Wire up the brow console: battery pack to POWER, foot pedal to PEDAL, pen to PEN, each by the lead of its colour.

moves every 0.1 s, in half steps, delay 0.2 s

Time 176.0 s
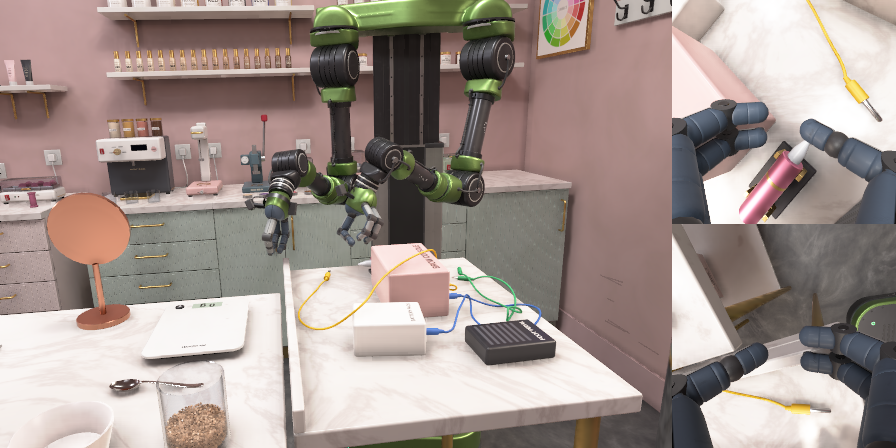C514 R455583524484598484516518597024t500479629i512520631m488520630e502561623 L505578517492582444424532557024t500521629i512480630m488480630e585556589

R480494509499504503500 L450532501555434514500
R482494508499504503500 L451530499556434511500
R485494507499504503500 L455528498552438506500
R487496506 L460526498547444504500
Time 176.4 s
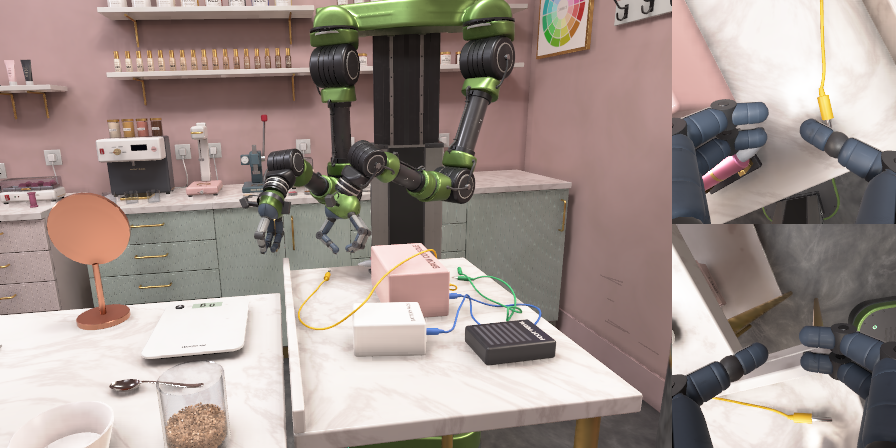C514 R451582525483597484518519597024t500479629i512520631m488520630e502561622 L498583517501594466408514536024t500521629i512480630m488480630e577552582

R489496506 L466522500540454502500
R491496505499502503500 L475516500532464502500
L485510500521476502500
hold
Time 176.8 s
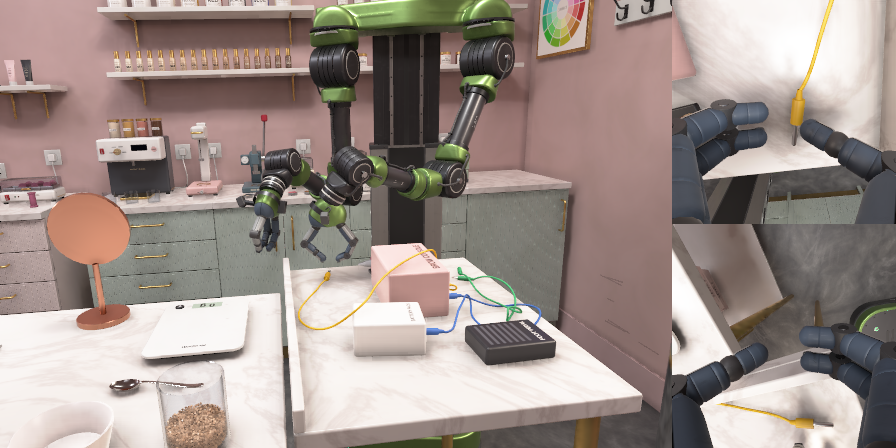C514 R448582526482597484519519596024t500479629i512520631m488520630e502561622 L491588517506600494400506507024t500521629i512480630m488480630e570546575

hold
L501498502
hold
hold
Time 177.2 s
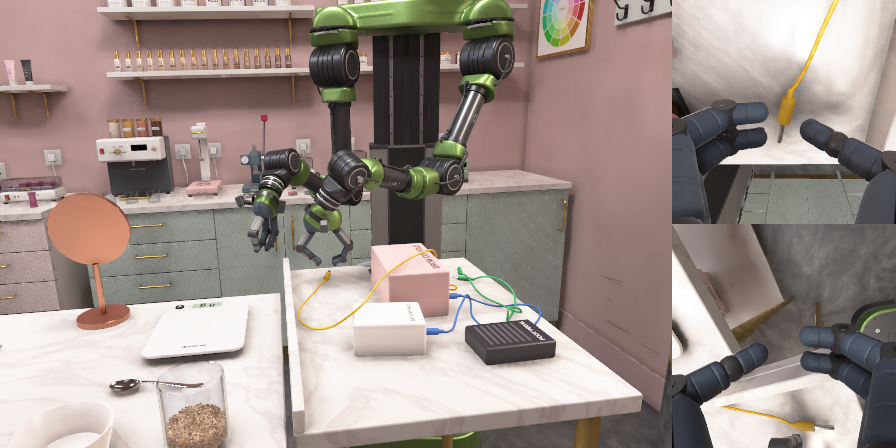C514 R448581526481597484520520596024t500479629i512520631m488520630e502561622 L490589518505600500400505502024t500521629i512480630m488480630e569545574

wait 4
L502508499500508500500
L502518499500518500500
L501526497500526500500
R503498501 L499530498500528500500
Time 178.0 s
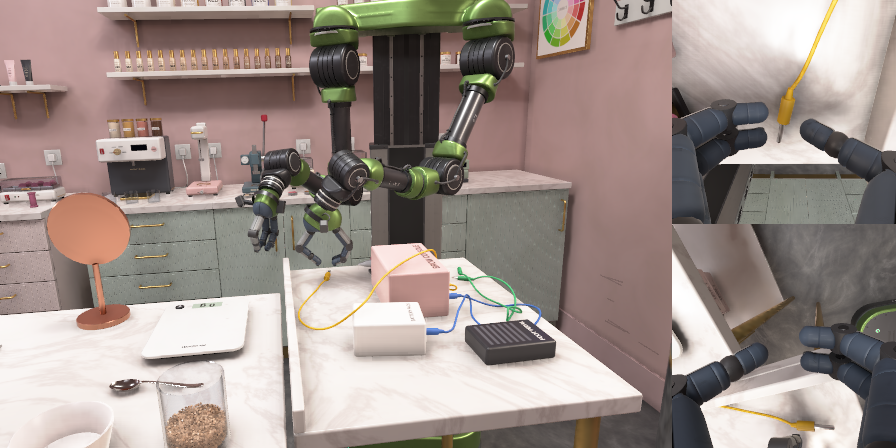C514 R448581526481597484520520596024t500479629i512520631m488520630e502561622 L490590517505600500400505505024t500521629i512480630m488480630e569545573

L500532500500522500500
L500532500
L503532501
L503532501
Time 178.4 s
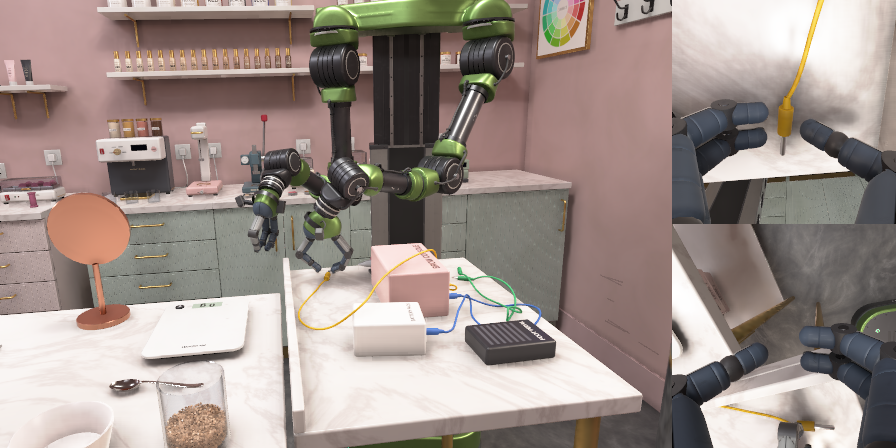C514 R448581526481597484520520596024t500479629i512520631m488520630e502561622 L489595517506600499402506517024t500521629i512480630m488480630e568544572

hold
L503512501
hold
hold
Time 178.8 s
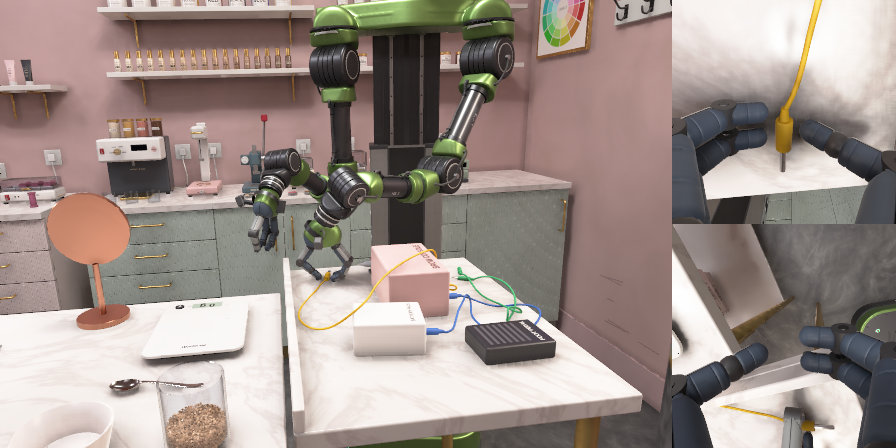C514 R448581526481597484520520596024t500479629i512520631m488520630e502561622 L489599517505600499402505519024t500520628i512480630m488480630e568544572

Lt500502502
R503498501
Lt500498502i500504500m500504500
Lt500497502i500505500m500505500
Lt500497501i500505500
Lt500496501i500505500m500505500
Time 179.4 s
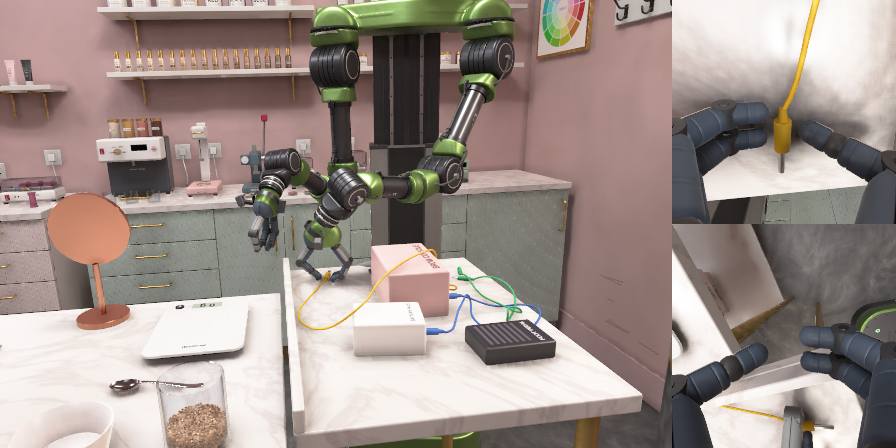C514 R448581526481597484520520596024t500479629i512520631m488520630e502561622 L489599517505600499402505519021t500519628i512481630m488481630e568544572

L507508502t500496501i500505500m500505500
Lt500496501i500505500m500505500
Lt500499501i500505500m500500501
Lt500502501i500505500m500499500
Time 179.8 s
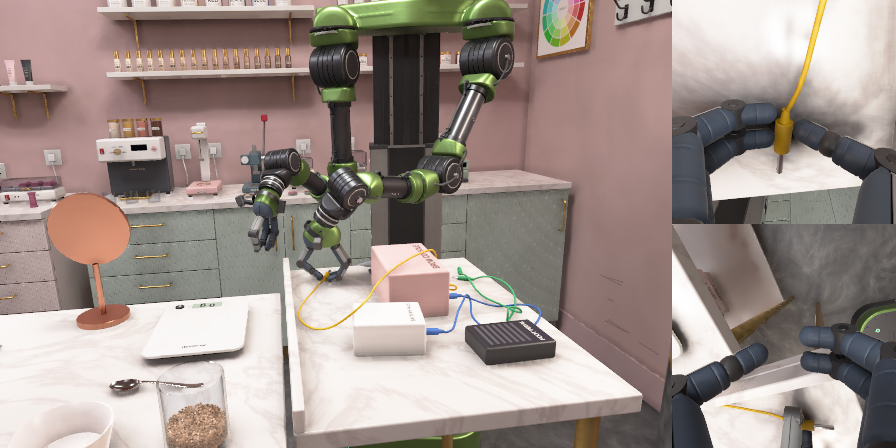C514 R448581526481597484520520596024t500479629i512520631m488520630e502561622 L489599517505600499402505519011t500515628i512487631m488487631e568544572

Lt500499500i500500499m500502499
Lt500496499i500502498m500505498
Lt500493497i500504497m500507497
Lt500492496i500505497
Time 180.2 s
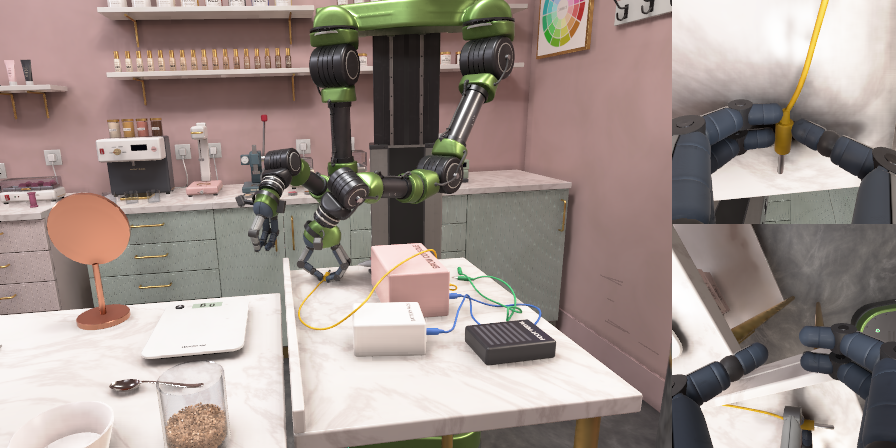C514 R448581526481597484520520596024t500479629i512520631m488520630e502561622 L489599517505600499402505519009t500515628i512490630m488487631e568544572

Lt500493497m500506497
hold
hold
hold
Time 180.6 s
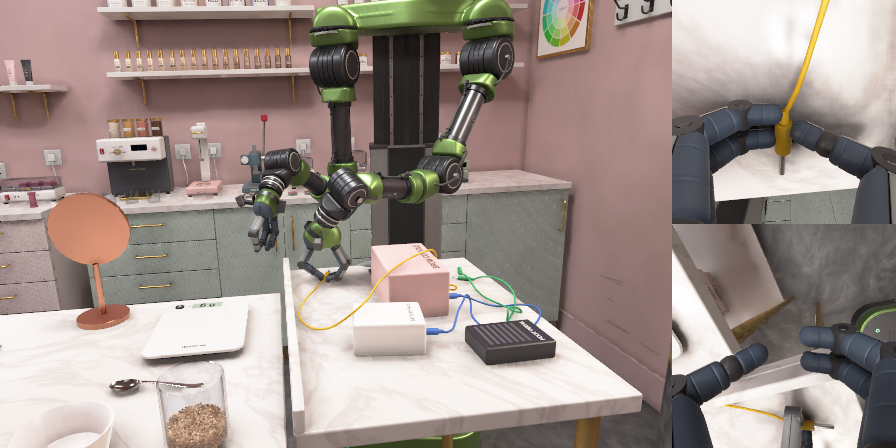C514 R448581526481597484520520596024t500479629i512520631m488520630e502561622 L489599517505600499402505519007t500513627i512490630m488488630e568544572

L505502503
L505498503
R504496499 L505490503498500501500
R505494496500498500500 L505484503498502501500
R507494496 L505476503496504501500
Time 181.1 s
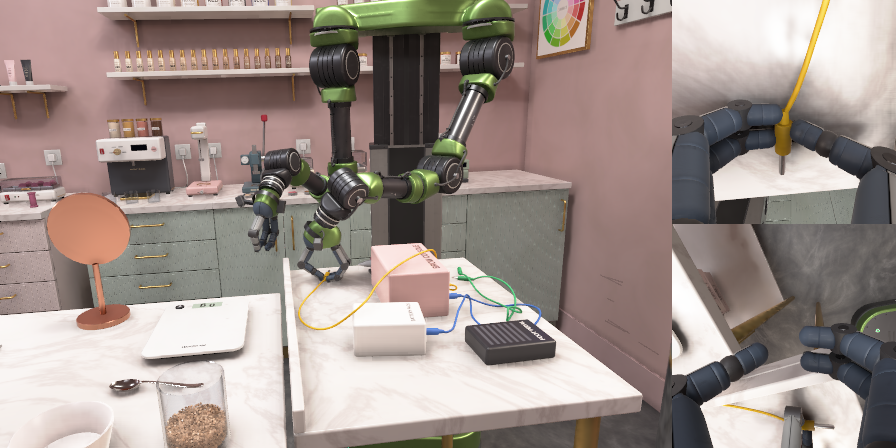C514 R448581526481597484520520596024t500479629i512520631m488520630e502561622 L489599517505600499402505519007t500513628i512490630m488488631e568544572

R509492495501496497500 L505472503494506500500
R512490492501494497500 L508470504484516501500
R517486486501492497500 L510468505473528500500
R521482481499490498500 L514466504462540500500
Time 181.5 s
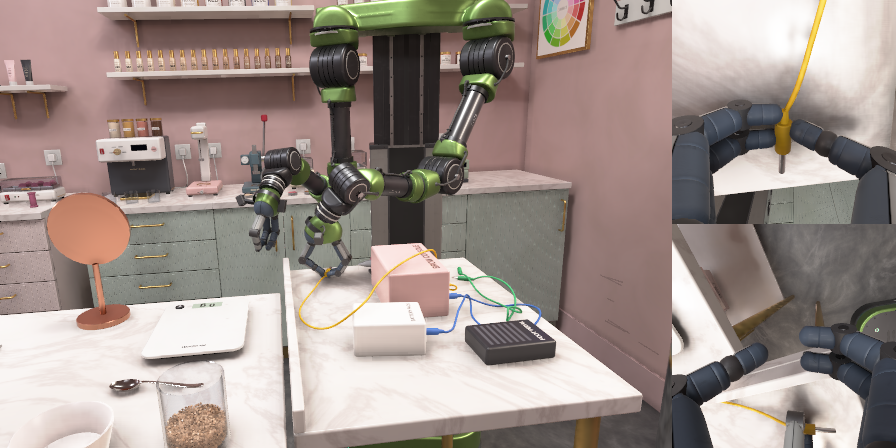C514 R450580524482597484517519597024t500479629i512520631m488520630e501561621 L490595517504600493403506523007t500513628i512490630m488488631e569545573

R526478475499488496500 L518464505457548497500
R530476469501486496500 L520464504455552496500
R533472466501484496500 L520464504454554494500
R537470463503482495500 L520464504453554492500
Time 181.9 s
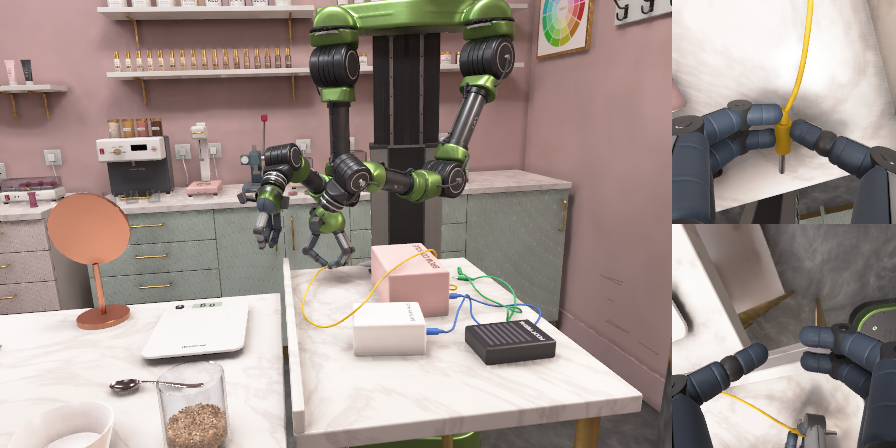C514 R453577520485597483511519598024t500479629i512520631m488520630e499561618 L492589517501595470412515545007t500513628i512490630m488488631e573549579

R540466460503480495500 L520464504453554490500
R543464457502478493500 L523466505454556487500
R542464455502478493500 L522464503454556487500
R544464454503476495500 L524464503455556485500
